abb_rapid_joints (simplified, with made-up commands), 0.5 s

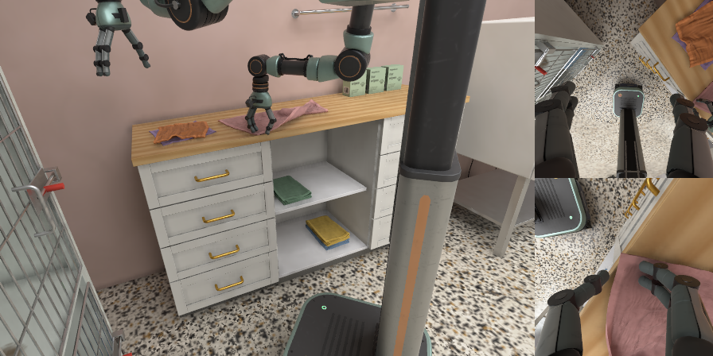R joints 2 11 92 11 -90 7, 451 -303 897, 7 -1 -100, 99 -12 7, 41, tips 0 -29 145, 12 29 147, -12 28 147. L joints 57 -16 58 -10 -116 100, 640 92 1182, 0 0 -100, 0 -100 0, 126, tips 0 75 145, 12 -74 147, -12 -74 147. Torso joints 901. Camera -54 730 1249, 39 -81 -44, -91 -40 -7
T_ROB_R: MoveAbsJ [2.4,10.9,92.2,10.5,-90.2,7.4], v10, fine, tool0;
T_ROB_R: g_MoveTo 40.6;
T_ROB_R: Set_thumb [0.0,-29.2,145.3];
T_ROB_R: Set_index [11.5,28.6,146.6];
T_ROB_R: Set_middle [-11.5,28.4,146.6];
T_ROB_L: MoveAbsJ [56.9,-16.5,58.2,-10.0,-115.8,99.6], v10, fine, tool0;
T_ROB_L: g_MoveTo 126.1;
T_ROB_L: Set_thumb [0.0,75.1,145.4];
T_ROB_L: Set_index [11.5,-74.1,146.5];
T_ROB_L: Set_middle [-11.5,-74.1,146.5];
Set_torso [900.9];

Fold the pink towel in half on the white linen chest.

T_ROB_R: MoveAbsJ [-14.7,11.3,103.6,7.9,-65.0,10.2], v150, fine, tool0;
T_ROB_R: g_MoveTo 39.6;
T_ROB_R: Set_index [11.5,28.1,146.6];
T_ROB_R: Set_middle [-11.5,28.1,146.5];
T_ROB_L: MoveAbsJ [57.1,-16.4,57.8,-9.9,-115.6,99.6], v10, fine, tool0;
